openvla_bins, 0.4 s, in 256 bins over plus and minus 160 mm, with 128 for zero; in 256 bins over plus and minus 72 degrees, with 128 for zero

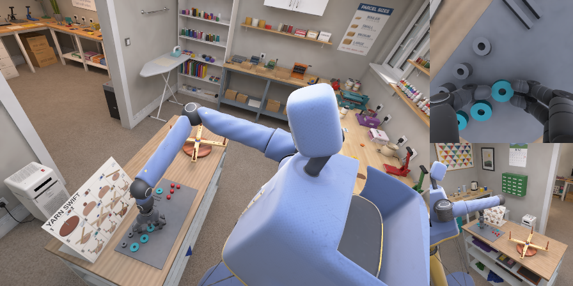R -350 466 1061, -12 75 65, 92 -16 36, 32, tips 0 -29 158, 15 26 159, -15 26 160. Base. Camera 1093, 13 -75 -65

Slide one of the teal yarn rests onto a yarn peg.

129 124 125 128 128 128 30 128 127 129 128 128 128 128 128 128 128 128 128
